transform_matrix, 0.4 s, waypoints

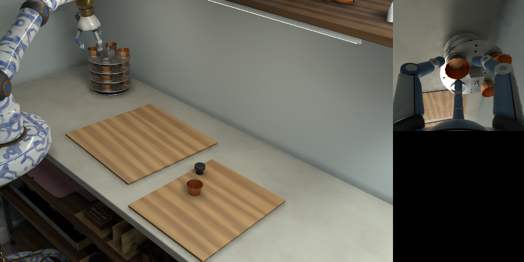R 637 322 187, 13 -1 -99, 83 -55 11, 60, tips 0 -38 146, 33 19 146, -33 19 146. Base. Camera -437 -1337 917, 62 60 -50, 71 -71 4
matrix: 0.547 0.827 0.127 0.637 0.835 -0.550 -0.013 0.322 0.059 0.113 -0.992 0.187; gripper: 0.060; thumb: 0.000 -0.038 0.146; index: 0.033 0.019 0.146; middle: -0.033 0.019 0.146
base: 0.000 0.000 0.000

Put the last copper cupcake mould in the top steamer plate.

matrix: 0.548 0.828 0.118 0.621 0.835 -0.551 -0.012 0.259 0.055 0.105 -0.993 0.208; thumb: 0.000 -0.037 0.146; middle: -0.032 0.019 0.146
